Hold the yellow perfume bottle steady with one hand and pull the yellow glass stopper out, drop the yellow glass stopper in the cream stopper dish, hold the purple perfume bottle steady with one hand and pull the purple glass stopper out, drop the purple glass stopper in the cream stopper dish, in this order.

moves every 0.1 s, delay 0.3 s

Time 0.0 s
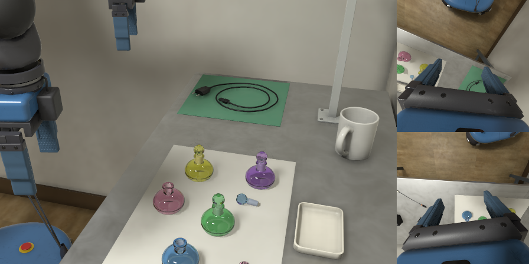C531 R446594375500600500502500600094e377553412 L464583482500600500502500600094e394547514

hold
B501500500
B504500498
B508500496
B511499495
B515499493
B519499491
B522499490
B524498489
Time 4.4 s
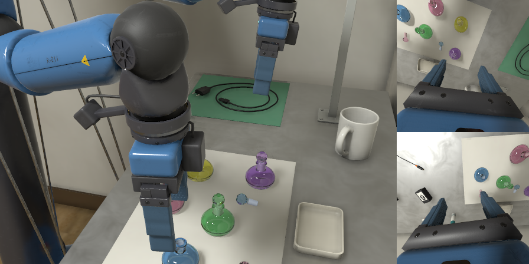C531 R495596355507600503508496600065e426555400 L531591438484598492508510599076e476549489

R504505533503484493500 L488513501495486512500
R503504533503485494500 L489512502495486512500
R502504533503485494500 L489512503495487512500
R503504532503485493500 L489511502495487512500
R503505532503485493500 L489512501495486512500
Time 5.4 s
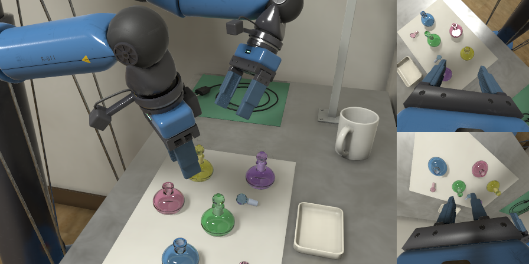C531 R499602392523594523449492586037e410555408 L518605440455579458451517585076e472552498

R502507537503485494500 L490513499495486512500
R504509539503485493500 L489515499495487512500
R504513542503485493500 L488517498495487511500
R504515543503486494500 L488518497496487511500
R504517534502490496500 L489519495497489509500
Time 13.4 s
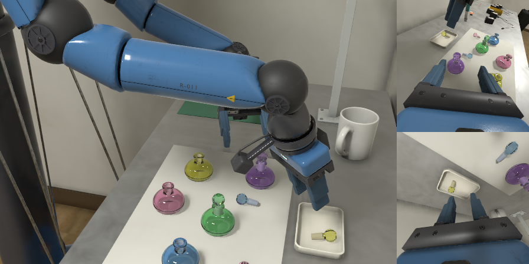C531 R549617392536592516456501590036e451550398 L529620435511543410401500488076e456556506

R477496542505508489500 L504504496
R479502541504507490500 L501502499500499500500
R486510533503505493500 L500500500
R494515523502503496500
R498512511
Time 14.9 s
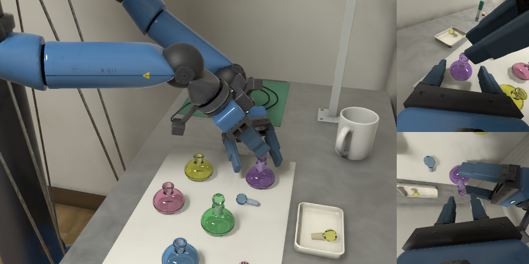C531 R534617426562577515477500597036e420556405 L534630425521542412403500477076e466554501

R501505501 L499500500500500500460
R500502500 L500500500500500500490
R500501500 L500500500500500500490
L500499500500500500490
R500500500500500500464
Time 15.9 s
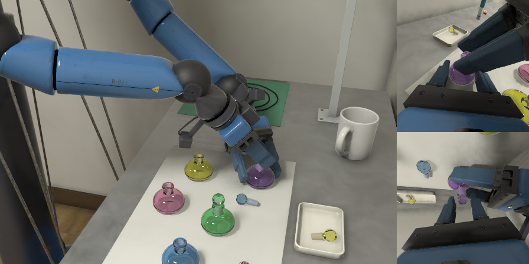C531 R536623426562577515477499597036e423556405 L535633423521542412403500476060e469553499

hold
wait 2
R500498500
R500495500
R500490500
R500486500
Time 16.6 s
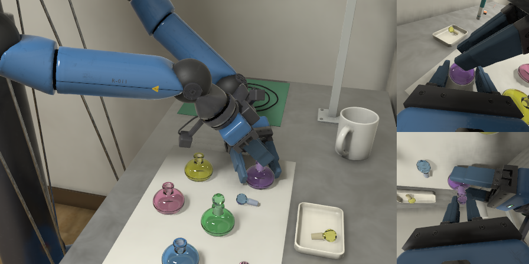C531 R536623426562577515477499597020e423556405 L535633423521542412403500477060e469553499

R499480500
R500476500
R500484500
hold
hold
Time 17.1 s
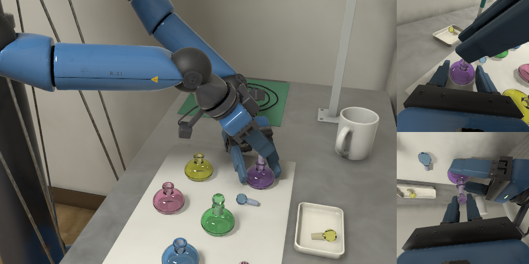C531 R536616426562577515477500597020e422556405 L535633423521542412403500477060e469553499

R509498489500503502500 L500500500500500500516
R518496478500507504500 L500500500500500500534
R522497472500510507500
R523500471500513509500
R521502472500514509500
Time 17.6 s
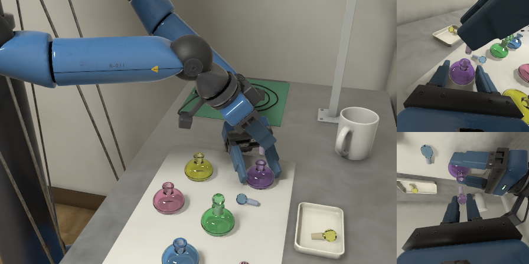C531 R537612424562577514479499598020e423556405 L535633423521542412403500477060e470553499

R519504474500514509500 L499498501
R518507475500513509500 L497490509
R518509476500513509500 L495481517
R518515475500514510500 L495473523
R518520476500513509500 L494468525
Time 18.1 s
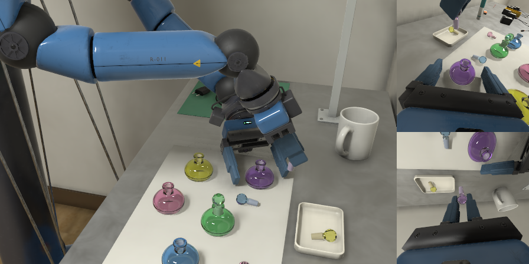C531 R550613408550587500505497600020e444552405 L535632424521542412403500477094e466554501

R514524481500510507500 L494466525
R509526487500507505500 L494466524
R504522494 L495471519
R501515498 L496478514
R500507499 L498487508
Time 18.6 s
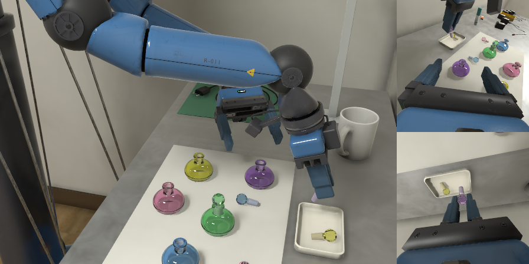C531 R559622396535593492526499597020e462545403 L532618436521542412403500477094e451556508

R500501500
L500499500500500500500
hold
hold
R500500500500500500516
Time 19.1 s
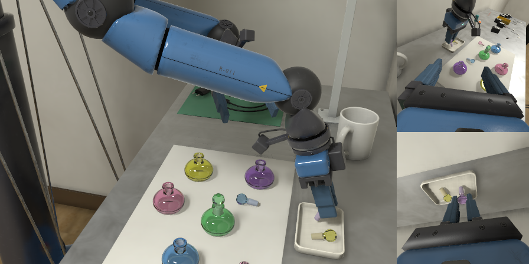C531 R560630395533594491528499596020e468542403 L530608442521542412403500477094e444556509

hold
hold
hold
hold
hold
R499498500
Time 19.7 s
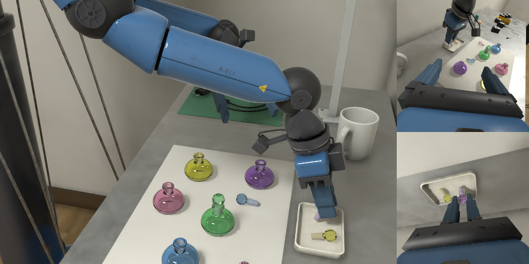C531 R560630395533594491528499596030e468542403 L530608442521542412403500477094e444556509

R499488500
R498476501
R495466503
R491462504500500500540
R489461505500500500540
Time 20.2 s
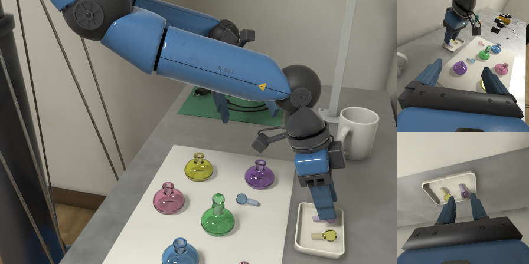C531 R560628395533594491528500596036e466543403 L530608442521542412403500477094e444556509

R488463506500500500540
R490469505500500501540
R492476504500500501540
R496486502500500500540
hold
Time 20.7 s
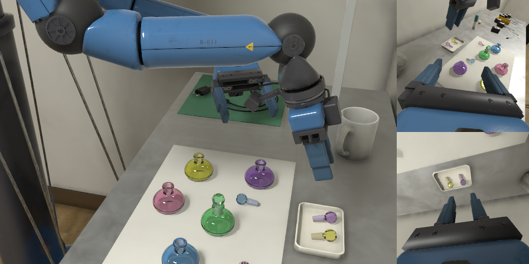C531 R555608397534594491528499596039e456548404 L530608442521542412403500477094e444556509

R500500500
hold
hold
hold
hold
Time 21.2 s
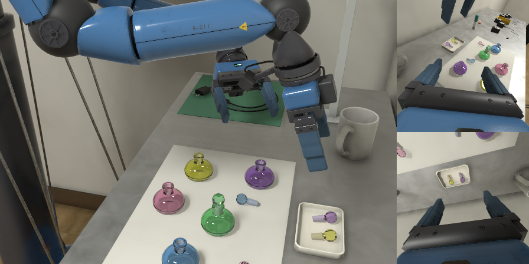C531 R553601398533594491528499596093e454549404 L530608442521542412403500477094e444556509

hold
hold
hold
hold
hold
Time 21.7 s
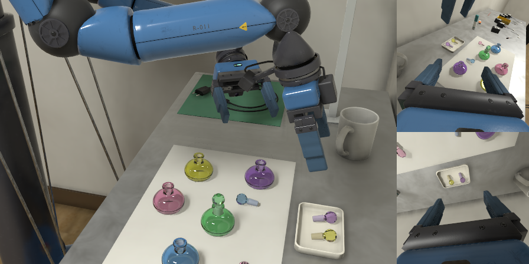C531 R553601398533594491528499596093e454549404 L530608442521542412403500477094e444556509

hold
hold
hold
hold
hold
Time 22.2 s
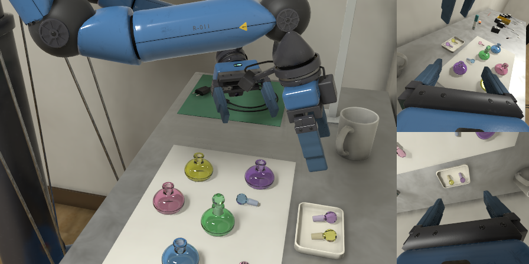C531 R553601398533594491528499596093e454549404 L530608442521542412403500477094e444556509

done
